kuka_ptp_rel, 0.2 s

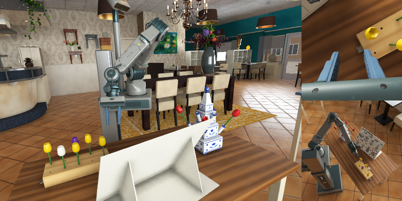R joints 51 49 -61 124 -89 -43 -87, -7 -481 204, 1 -36 -93, -100 -4 0, 42. Torso joints 586. Base. Camera 184 -1215 487, -2 97 -24, 100 1 -4

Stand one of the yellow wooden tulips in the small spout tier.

PTP_REL {A1 3.46, A2 4.36, A3 0.88, A4 -6.11, A5 -1.72, A6 0.36, A7 9.95}
